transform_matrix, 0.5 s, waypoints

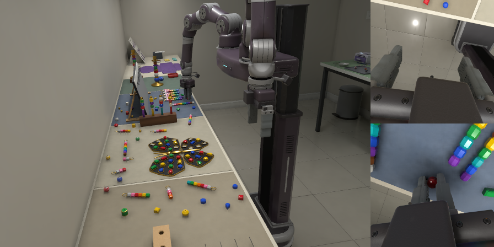R 241 -544 16, 0 1 -100, 62 -78 -1, 16. L 162 490 241, 0 0 -100, 0 -100 0, 94. Base. Camera 470 1239 599, -10 -91 -40, -99 14 -6
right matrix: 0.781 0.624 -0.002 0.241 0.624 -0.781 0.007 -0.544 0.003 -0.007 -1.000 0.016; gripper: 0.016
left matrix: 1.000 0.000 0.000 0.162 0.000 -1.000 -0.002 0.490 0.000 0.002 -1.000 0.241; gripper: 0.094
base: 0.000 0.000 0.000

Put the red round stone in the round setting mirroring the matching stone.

right matrix: 0.776 0.630 -0.008 0.248 0.630 -0.776 0.014 -0.511 0.002 -0.016 -1.000 0.066; gripper: 0.000
left matrix: 1.000 0.000 0.000 0.162 0.000 -1.000 -0.001 0.490 0.000 0.001 -1.000 0.241
